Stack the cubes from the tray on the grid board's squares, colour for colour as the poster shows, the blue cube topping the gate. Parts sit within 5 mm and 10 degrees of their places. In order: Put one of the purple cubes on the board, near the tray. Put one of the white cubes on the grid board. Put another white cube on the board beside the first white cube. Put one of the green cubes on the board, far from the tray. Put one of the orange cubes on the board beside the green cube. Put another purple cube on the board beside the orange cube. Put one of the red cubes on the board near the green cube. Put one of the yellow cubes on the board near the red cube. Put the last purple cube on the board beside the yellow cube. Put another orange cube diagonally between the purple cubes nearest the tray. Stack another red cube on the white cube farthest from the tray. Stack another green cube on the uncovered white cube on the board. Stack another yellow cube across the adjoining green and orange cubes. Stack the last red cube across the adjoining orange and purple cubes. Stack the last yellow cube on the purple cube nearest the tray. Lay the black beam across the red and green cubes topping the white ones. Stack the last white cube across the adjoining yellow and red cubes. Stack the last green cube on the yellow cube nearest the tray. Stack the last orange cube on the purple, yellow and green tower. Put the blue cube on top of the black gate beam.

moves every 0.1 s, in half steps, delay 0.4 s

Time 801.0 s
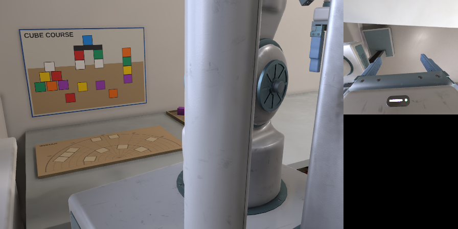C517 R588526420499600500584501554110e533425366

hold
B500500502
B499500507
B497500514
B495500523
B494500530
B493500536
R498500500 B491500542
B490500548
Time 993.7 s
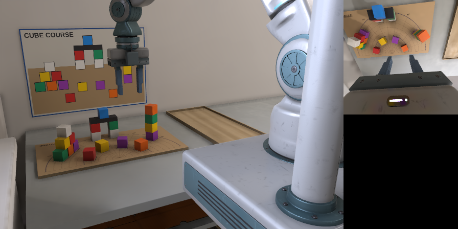C517 R467550469500600500591500542048e532443434

hold
hold
hold
hold
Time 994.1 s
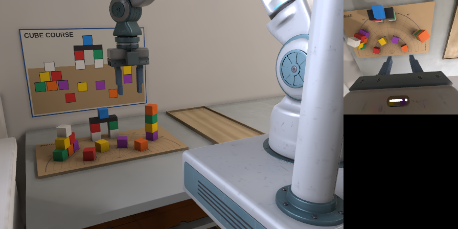C517 R467550469500600500591500542048e532443434

done
